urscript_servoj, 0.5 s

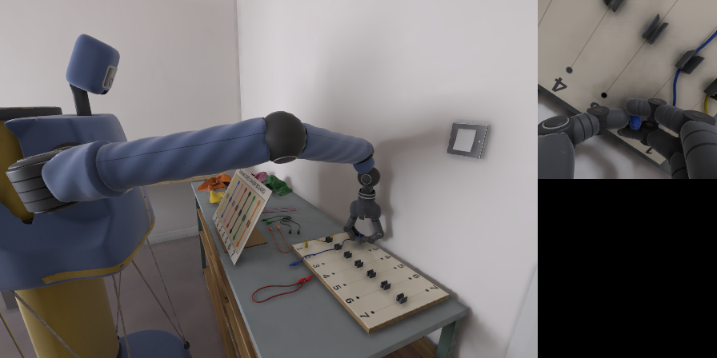R joints 102 10 -118 58 -73 23 -1, 993 -72 41, 1 1 -100, -76 65 0, 0, tips 0 -9 158, 15 7 160, -15 1 159. Torso joints 563. Base. Camera 520 -889 566, 13 95 -29, 99 -14 -1
servoj([1.7841, 0.1745, -2.0642, 1.0082, -1.2694, 0.4095, -0.0131])
rq_move(255)
set_thumb([0.000, -0.009, 0.158])
set_index([0.015, 0.007, 0.160])
set_middle([-0.015, 0.001, 0.159])
set_torso([0.563])
set_base([0.000, 0.000, 0.0000])

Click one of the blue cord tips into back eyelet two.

servoj([1.8023, 0.2456, -2.0506, 1.0933, -1.2749, 0.3853, -0.0063])
set_thumb([0.000, -0.008, 0.157])
set_index([0.015, 0.006, 0.159])
set_base([0.000, 0.000, 0.0006])
